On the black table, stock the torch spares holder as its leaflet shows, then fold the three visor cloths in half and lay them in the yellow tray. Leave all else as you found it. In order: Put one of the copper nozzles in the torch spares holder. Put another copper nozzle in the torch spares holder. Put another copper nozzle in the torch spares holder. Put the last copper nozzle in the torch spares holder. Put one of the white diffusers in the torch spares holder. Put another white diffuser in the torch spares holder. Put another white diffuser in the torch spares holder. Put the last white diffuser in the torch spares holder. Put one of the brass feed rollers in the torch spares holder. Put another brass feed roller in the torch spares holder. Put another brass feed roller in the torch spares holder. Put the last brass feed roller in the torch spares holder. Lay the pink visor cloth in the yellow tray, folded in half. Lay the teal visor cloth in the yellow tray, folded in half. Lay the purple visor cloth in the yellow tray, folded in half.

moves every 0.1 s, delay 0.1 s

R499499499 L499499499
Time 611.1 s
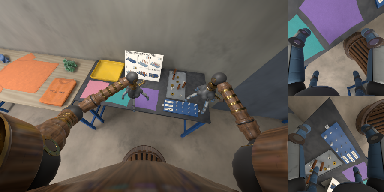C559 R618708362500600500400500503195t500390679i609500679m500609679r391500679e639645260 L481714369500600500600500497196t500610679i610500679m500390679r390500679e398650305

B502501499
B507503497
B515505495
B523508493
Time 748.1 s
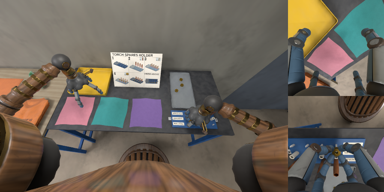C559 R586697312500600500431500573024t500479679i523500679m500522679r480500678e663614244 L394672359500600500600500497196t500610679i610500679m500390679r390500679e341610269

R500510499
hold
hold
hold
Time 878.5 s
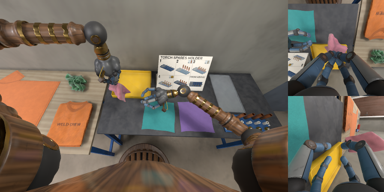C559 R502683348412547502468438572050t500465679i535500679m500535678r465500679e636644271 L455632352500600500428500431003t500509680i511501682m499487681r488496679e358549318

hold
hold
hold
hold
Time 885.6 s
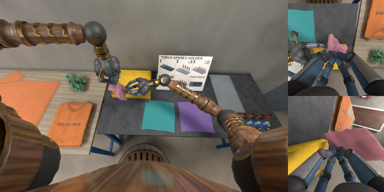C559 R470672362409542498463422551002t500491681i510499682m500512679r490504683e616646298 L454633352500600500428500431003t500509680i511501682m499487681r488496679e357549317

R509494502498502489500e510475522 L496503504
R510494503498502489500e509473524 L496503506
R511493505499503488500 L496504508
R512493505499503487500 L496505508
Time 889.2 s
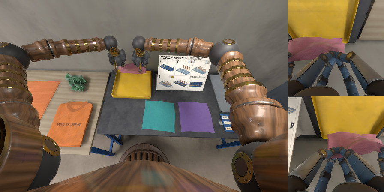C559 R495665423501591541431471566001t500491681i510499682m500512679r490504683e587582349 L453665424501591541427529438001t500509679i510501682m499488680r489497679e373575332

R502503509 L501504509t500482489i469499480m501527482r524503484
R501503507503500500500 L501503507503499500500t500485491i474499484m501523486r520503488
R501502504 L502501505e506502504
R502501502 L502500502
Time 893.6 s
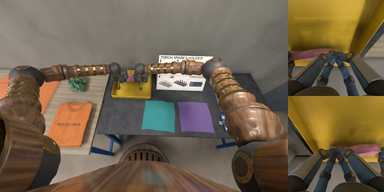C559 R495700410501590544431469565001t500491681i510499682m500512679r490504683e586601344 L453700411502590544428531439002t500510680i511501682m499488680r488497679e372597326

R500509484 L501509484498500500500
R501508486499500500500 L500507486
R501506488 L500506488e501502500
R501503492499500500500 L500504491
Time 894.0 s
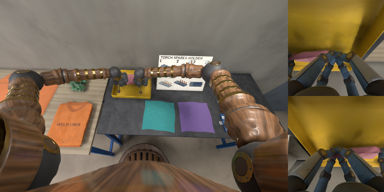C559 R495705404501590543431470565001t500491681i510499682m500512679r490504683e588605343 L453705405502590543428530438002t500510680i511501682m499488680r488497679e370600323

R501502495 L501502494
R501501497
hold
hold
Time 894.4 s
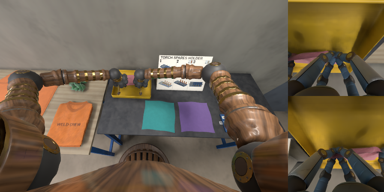C559 R495705403501591542431470566001t500491681i510499682m500512679r490504683e588606343 L453706403502591543428530438002t500510680i511501682m499488680r488497679e370600323

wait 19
R501499497t500530478i458501465m500462470r545496465 L501499498t500487492i476499485m501520487r518503489
R501499496t500506493i485501486m500486487r521496483 L500499496t500507499i499499495m501501495r499503496
R502499494t500478498i519501496m500525501r483496495 L500499494499500500500t500529501i527499499m501474500r470503502
R502499492499500501500t500459500i538501498m500533501r459497498 L500499492t500538500i536498499m501462500r464503502
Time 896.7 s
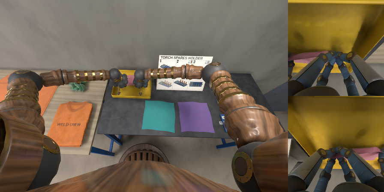C559 R495705402501591542431470566002t500490680i511499681m500512678r490503683e588606342 L453706403502591542428530438004t500511679i511502682m499487679r488497679e370600323

R501499491t500462500i538502500m501543502r459496498e501499500 L500499491499500501500t500528500i540499499m500464501r464501501
R501499492499500500500t500475499i530501501m500526500r468499500 L500499491t500517498i524500498r480501499
R501499492499500500500t500492499i513500500m500512500r487500499 L499499492498500500500t500510499r491500499
R501499492498500500500r496500500 L499499493t500509500i503500500m500497500
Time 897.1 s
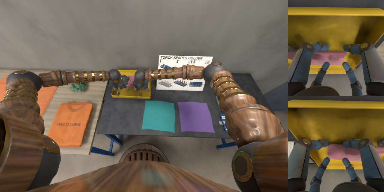C559 R495705399501591541431471566080t500450679i547500678m500550678r452500679e589605342 L452706400501591541427529438075t500546679i549500679m500451679r451500679e369600322

R501499492497500500500 L500499493498500500500
R502499492m500499500 L500499492497500500500t500505501
R502498493497500500500 L500499492497500500500
R502498493497500500500 L500498492497500500500t500502501
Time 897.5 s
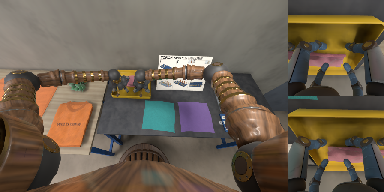C559 R496705395501593538431473567085t500448679i552500678m500552679r448500679e590606342 L452705396501593537427527436086t500554679i552500679m500449679r448500679e368599321

R501498492497501500500 L500497492497500500500
R501497492496500500500 L500496492496500500500t500499500
R501492492495500500500 L500492492495500501500t500497500
R501486492494500500500e501491503 L500487492495500501500
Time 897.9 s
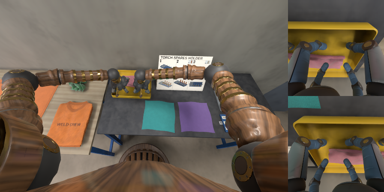C559 R496705392501594533431477568085t500448679i552500678m500552679r448500679e591605342 L451705393502594533428524435087t500555679i552500679m500449679r448500679e367598321

R501481492494500501500e502488504 L501481492494500500500
R501478492494500501500 L500477493494500500500t500499500
R502477491495500501500 L501476492495500500500e499482505
R503476491496500501500 L502476491495500499500e499483504
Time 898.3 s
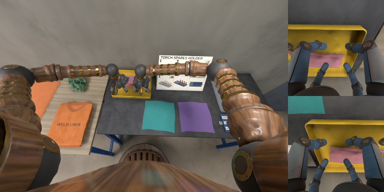C559 R496697389500597525431482570084t500448679i552500678m500552679r448500679e592601343 L451697390501597525427518434084t500552679i552500679m500449679r448500679e366592323

R503476491496500501500 L502476491495500499500e498486502
R503477492496500502500 L502477492496500498500e497489500
R502482493497499502500 L502482493e498492500
R502487495498499501500 L501487495498501499500e500495501
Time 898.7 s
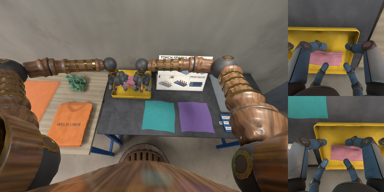C559 R497687385498598520431485571084t500448679i552500678m500552679r448500679e596596343 L452687386503598519428515433084t500552679i552500679m500449679r448500679e364585323

L501493497e502498502
R501498499 Le502499502
hold
hold
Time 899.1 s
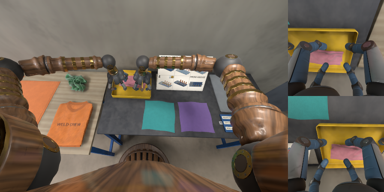C559 R497684384497598518431485571084t500448679i552500678m500552679r448500679e598595343 L452684385504598517427515433084t500552679i552500679m500449679r448500679e363583322

R501500503500501500500t500503500i498500500m500497500r502500500 L502500504t500496500i497500500m500502500r503500500
R500502509t500508500i492500500m500492500r508500500 L502502511t500491500i491500500m500508500r509500500
R499505517501502500500t500512500i489500500m500488500r511500500 L503505519501501501500t500487500i487500500m500512500r512500500
R498508523501503499500t500512500i489500500m500488500r511500500 L504508526502502501500t500487500i487500500m500512500r512500500
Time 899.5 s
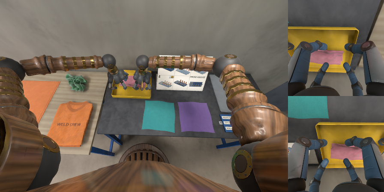C559 R497685387498598518431486571078t500451679i550500679m500549679r450500679e597595344 L452685388504598517427515433078t500548679i549500679m500451679r451500679e364583324

R497510528501503499500t500510500i489500500m500490500r511500500e480502506 L505510531502502501500t500494500i494500500m500510500r506500500e520505516
R497511531502502499500t500507498i490500497m500490497r510500497e479501506 L504510534502502502500t500496500i494500500m500505500r505500500
R498511531502502499500t500501500i499500500m500498500r501500500e478503505 L504511534502502502500t500497499i495500499m500503499r504500499
R498512529502502499500t500501500i499500500m500498500r502500500 L504512533502502501500t500490496i486500495m500511495r513500495
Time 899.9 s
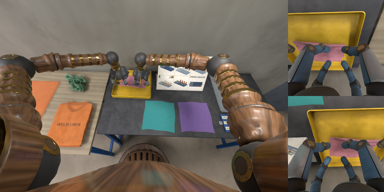C559 R495690400500598519434486574049t500465678i535500677m500534678r465500677e587596346 L453690403502598519425514436053t500536679i537500679m500464679r462500679e374586331

R499512525502502499500t500511496i486500495m500485494r515500495 L504512527t500498499i497500499m500503499r503500499
R499512520t500501501i500500501m500500501r500500501 L503512521502501500500t500502501i503500501m500499501r499500501
R500512515502501500500t500503499i495500498m500495498r504500498 L501513515
R501514510t500494502i507500503m500508503r493500503 L501514511
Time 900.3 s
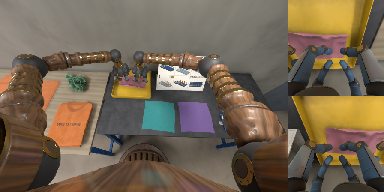C559 R494695410502598519436486575036t500471676i528500676m500527675r472500676e581599346 L454695414502598520423515437045t500532678i531500678m500468677r468500677e380589334

R502515508t500496501i504500502m500505502 L501515508
R501515507 L502515507e514510506
R501514505t500499501 L502514504
R502511503 L501510503
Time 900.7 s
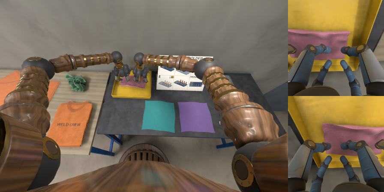C559 R494702415502598520436486576049t500465678i534500679m500534679r466500678e577602346 L455702419503598520423515438049t500535679i535500679m500466678r465500679e384594336

R501507500e494502500 L500507501500500501500
R501504499 L501504499
R501502499 L501502498
R501501499 L501501499
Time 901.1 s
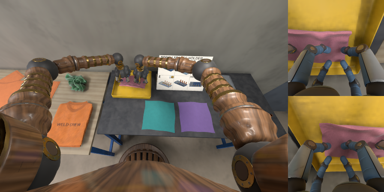C559 R494706416502598521436485576049t500465679i535500679m500534679r466500678e575604345 L455706420502598520423514438049t500535679i535500679m500466678r465500679e386596336

hold
hold
hold
R500500498
L501500499
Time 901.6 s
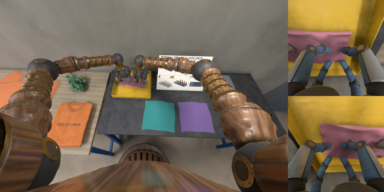C559 R494707416502598521436485576049t500465679i535500679m500534679r466500678e575604345 L455707420502598520423514438049t500535679i535500679m500466678r465500679e386596336

R501501499 L501501499
hold
hold
L501500499
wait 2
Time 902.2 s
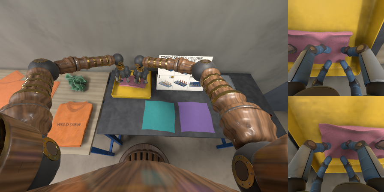C559 R494707416502598521436485576049t500465679i535500679m500534679r466500678e575604345 L455708420502598520423514438049t500534679i535500679m500466678r465500679e386597336

R501500498 L501500498
R501500497 L501500496
R501500496 L500500495
Rt500499500 L500500495t500502501
R500500497 L501500495
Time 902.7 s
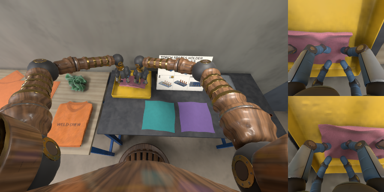C559 R494708415502598521436485576048t500466679i535500679m500534679r466500678e575605345 L454708419502598520423514438048t500534678i535500679m500466678r465500679e386597336

R500500496 L501500494
R501500496 L501500494
R502500496 L501500494t500503501
R501500496t500498501 L501500494
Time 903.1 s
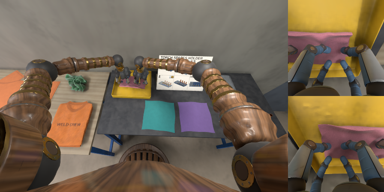C559 R494708414502598521436485576048t500466678i535500679m500534679r466500678e576605345 L455708417502598520423514438049t500534678i535500679m500466678r465500679e385597335

L501500494
R501500497 L500500494
R501500497 L500500495
R501500497t500497501
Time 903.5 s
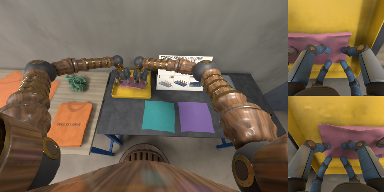C559 R494708413502598521436485576048t500466679i535500679m500534679r466500678e576605345 L454708415502598520423514438049t500534679i535500679m500466678r465500679e384597335

hold
Lt500503501
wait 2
R501498499499500500500 L501499498
R501496500498500500500 L501497499498500500500
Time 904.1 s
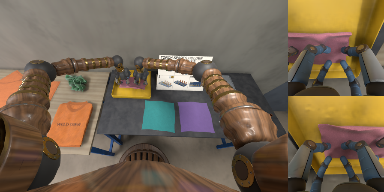C559 R494707413502598520436486576050t500465679i535500679m500534679r466500678e576605345 L455707415502598520423514438050t500535679i535500679m500466678r465500679e383597335

R501495501497500501500 L500495500497500500500t500502501e507495506
R501495501496500501500t500501500 L501495501496500500500t500500501e509495507
R502496501494500501500 L501496502494500501500t500498499
R501498501492500501500t500502499 L500498503492500501500
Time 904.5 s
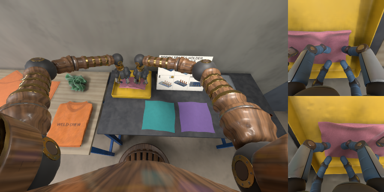C559 R494706413501599515436489576051t500464679i535500679m500534679r466500678e575604345 L454706415502599515423511437052t500537680i535500679m500466678r465500679e385595336

R500499502490500501500 L500498504490500501500
R500500503489500501500 L500499504489500501500
R499499503489500501500 L500499504488500501500
R500500502489500501500 L500500504488500502500
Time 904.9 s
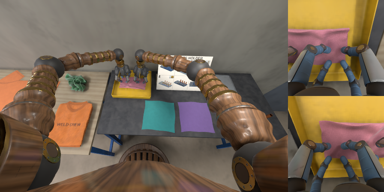C559 R494706415500600499436501577049t500465678i535500679m500534679r466500678e568605346 L454706417501600499423500436050t500535679i535500679m500466678r465500679e392595340

R501500501491500501500 L501500503491500502500
R501500500493500501500 L502500502493500501500
R501499499496500500500 L501500500496500501500
R501501498498500500500 L500501499498500501500
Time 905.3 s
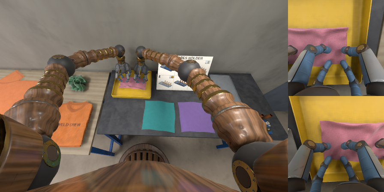C559 R493707415498599486436510576049t500466678i535500679m500534679r466500679e557605345 L454707418499599486423490437050t500535679i535500679m500466678r465500679e403597344

R501502499498500500500 L500502499498500500500
R500502499 L501502499
R501502499499500500500 L501502499499500501500
R502501498 L501501499
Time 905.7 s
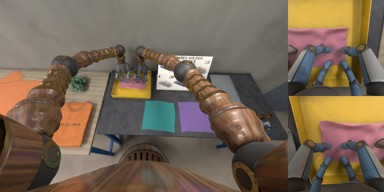C559 R493708415499599483436512576049t500466678i535500679m500534679r466500678e552605345 L454708418499599483423489437050t500535679i535500679m500466678r466500678e406599345

hold
L501501498m500499501r499500501
hold
Rm500501500r499501501
hold
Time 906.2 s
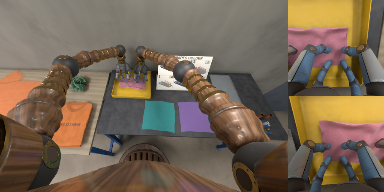C559 R493708415498599483436512576049t500466678i535500679m500534678r466500678e551606345 L454708418498599483423488437050t500535679i535500679m500466678r466500678e407599345

R501501497m500502500r498501501 Lr498500501
R501501496m500502501 L501501497
R501500495 L501501495m501498501
R501500495 L500501494
R501501495m500501501r498500501 L500501494
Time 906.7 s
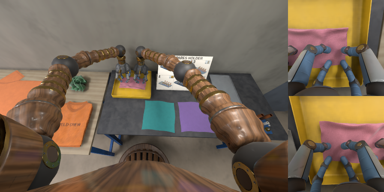C559 R493708415499599483436512576050t500466678i535500679m500535679r466501679e552606345 L454708417498599483423488437050t500535679i535500679m500466678r466500678e406599345

R501501494 L500501494r497500501
R502501494 L501501493e504500501
R502501495r498499501 L501501493m500498501
R502501495 L501501493
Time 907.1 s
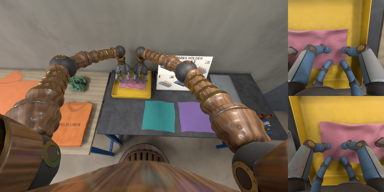C559 R493708414499599483436512576050t500466678i535500679m500535679r465501679e554606345 L454708415498599483423488437050t500535679i535500679m500466679r465500679e404598344

R502501494 L500501493m500497501r498500502
R501501494 L500501494
R501501495 L501501495r498501502
L501502496
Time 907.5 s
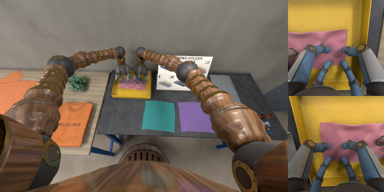C559 R493708413499599483436512576050t500466678i535500679m499535679r465500679e556606345 L454708414498599483423488437051t500535679i535500679m500465679r466500679e402598344

Rm501500500
Lm500499501
Lr497501501
hold
R501500497t500497500i503500500m501504500r495499501 L500501497t500503500i503500500m501496501r493501501
R501496497500500500500t500491500i509500500m501510500r488499500 L500497497500500500500t500508500i509500500m501489500r486500500
R501491496501500500500t500486500i514500500m500518500r480499500e503494503 L500491497t500513500i514500500m501481500r479500500
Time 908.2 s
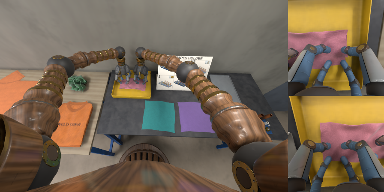C559 R493708412499599483436512576057t500462678i538500679m501538679r461500679e556606345 L454708413498599483423488437057t500538679i538500679m500462679r461500679e401598343

R501484496502500500500t500486500i514500500r482500499 L501484497502500500500t500513500i514500500m500479499r479500499
R502478495503500500500m499508500r492501500 L501478496503500500500m500491499r492500499
R502475490504500501500r499501500 L500475490503500499500m500499500r501500500e484485497
R502472484504500501500 L500472484504500498500
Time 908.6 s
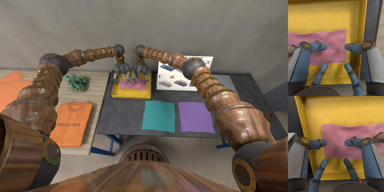C559 R493701411499599487436509576083t500449678i551500679m500552679r446500679e563603346 L454701412499599487423490437086t500551679i551500679m500445678r444500678e397594342

R502470477504500501500r502500500 L501470477505500498500
R501470470504500501500e534489498 L501469471505500498500
R502474467504501501500e531492497 L501474467504500498500
R504480466503500502500e528495496 L503480466502500497500
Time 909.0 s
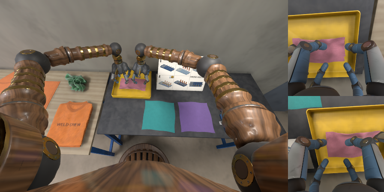C559 R494688401497600495436502577084t500448678i551500679m500552679r448500679e579598346 L454688402501600495423498437084t500551679i552500679m500448679r448500679e383586337

R507489466502500502500 L506488466501500497500
R510494467 L509493467
R513496465500500501500 L514496465500500498500e493502494
R517497463500500502500 L519497463500500498500e494501495
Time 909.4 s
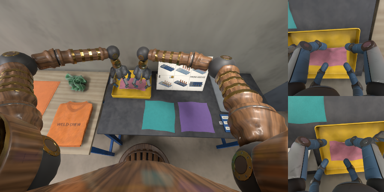C559 R497683387495600499437498577084t500448678i551500679m500552679r448500679e593597344 L457684388504600498423502436084t500551679i552500679m500448679r448500679e373583331

R522497461500500502500 L522497461500500498500e497503497
R524497461500500502500 L525497461500500498500e500505499
R525498462500499502500 L527497462500500498500e503507501
R526499464 L527498463500500498500e506508503
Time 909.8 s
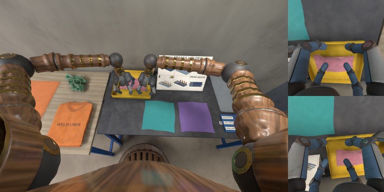C559 R506682370492600501437494577084t500448678i551500679m500552679r448500679e608599338 L467683371508600499423505436084t500551679i552500679m500448679r448500679e370584329

R525500466500500501500 L526499466500500498500e507508504
R524500467500500502500 L526499468500500498500e509509505
R524501468 L527501469499500498500e511512506
R525503470499501501500 L528503470499501498500e515513508
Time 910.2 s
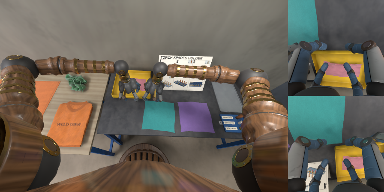C559 R516682356489599502437491577084t500448678i551500679m500552679r448500679e623601329 L478682357510599500423508436084t500551679i552500679m500448679r448500679e373587330

R527507470499501502500e529503475 L530507471500501498500e518515509
R528510470 L533510472500501498500e521518510
R529512470500500502500 L534512472499501498500e524520510
R529514471 L534513473499501498500e526521509
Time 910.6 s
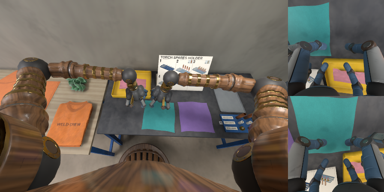C559 R528686343487599502438490577084t500448678i551500679m500552679r448500679e636602317 L492686345513599499423510437084t500551679i552500679m500448679r448500679e380593334

R528516472499501501500 L533515475500501498500e525523507
R525516474499501502500 L531517477500501498500e526522506
R523517478 L527517479500500498500e524520505
R520516481500500501500 L523516482500500498500
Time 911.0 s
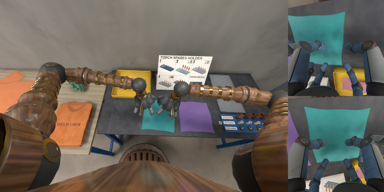C559 R540693332483599502439488578084t500448678i551500679m500552679r448500679e648605302 L506693335515599498422511438084t500551679i552500679m500448679r448500679e392603338

R515515484 L517515485
R509514488500501500500 L512514489
R505515491 L506514492
R503515494 L503514494500500499500
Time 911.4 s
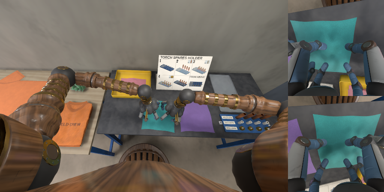C559 R546700326483598502440487579084t500448678i551500679m500552679r448500679e653606292 L513700330516599498422512438084t500551679i552500679m500448679r448500679e399610339

R502512496 L501512495
R501508497 L500509497
R500504498 L500505498
hold
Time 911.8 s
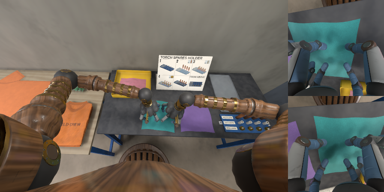C559 R547705325483598502440488579084t500448678i551500679m500552679r448500679e654609289 L514705328517599498423512438084t500551679i552500679m500448679r448500679e401614338

hold
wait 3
R497500499 L497500499
hold
hold
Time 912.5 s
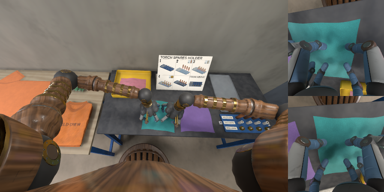C559 R546705325483598502440488579084t500448678i551500679m500552679r448500679e653609289 L514705328517598498423512438084t500551679i552500679m500448679r448500679e400614337

hold
R499502499 L499502500
R498504499 L499504500
R498505499 L498505500
R499505500 L498505500
